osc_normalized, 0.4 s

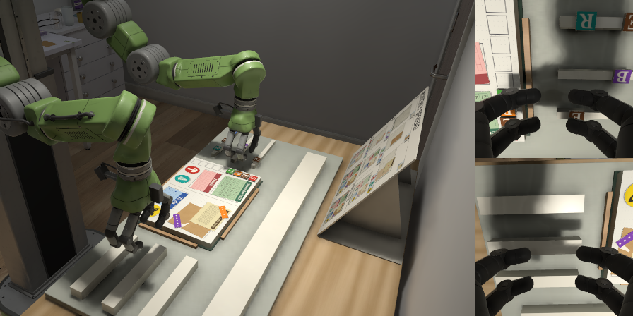R 548 -246 104, 0 0 -100, -1 100 0, 47, tips 18 -31 131, 18 32 131, -18 32 130, -18 -31 131. L 559 194 56, 0 0 -100, 0 100 0, 28, tips 19 22 131, 18 -22 131, -18 -22 131, -18 22 131. Base. Camera 946 -702 657, -35 77 -53, 90 43 5

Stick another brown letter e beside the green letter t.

[0.001, 0.002, 0.000, 0.000, 0.000, 0.000, 0.25, 0.000, 0.000, 0.000, 0.000, 0.000, 0.000, 0.000, 0.000, 0.000, 0.000, 0.000, 0.000, 0.076, 0.186, -0.018, 0.000, 0.000, 0.000, 0.56, 0.000, 0.000, 0.000, 0.000, 0.000, 0.000, 0.000, 0.009, -0.001, 0.000, 0.000, 0.000, 0.000, 0.000, 0.000]
